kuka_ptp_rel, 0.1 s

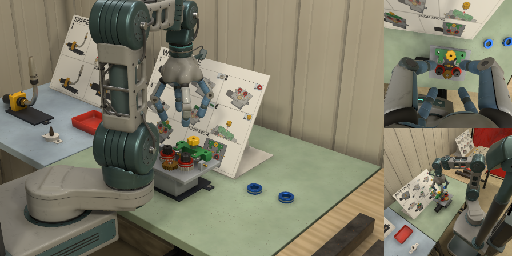R joints 48 -72 -7 113 1 74 146, 438 -7 1045, 1 0 -100, -54 -84 0, 75, tips 0 -47 157, 47 0 157, 0 47 157, -48 0 158. Torso joints 574. Base. Camera -474 -1022 1631, 62 66 -42, 73 -68 -1

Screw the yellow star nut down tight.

GRIP(75.6)
